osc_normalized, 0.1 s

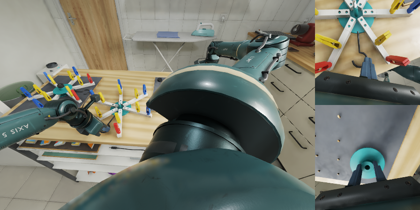R 66 -775 32, 1 -1 -100, 72 -69 1, 32. L 392 -243 21, -7 -39 -92, -98 19 -1, 0. Base. Head -65 45. Camera 63 -74 459, 30 -64 -70, -90 -43 0

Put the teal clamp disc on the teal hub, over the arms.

[0.080, 0.090, 0.030, 0.000, -0.001, 0.136, 1.00, 0.000, 0.000, 0.000, 0.000, 0.000, 0.000, 1.00, 0.000, 0.000, 0.000, 0.000, 0.000]
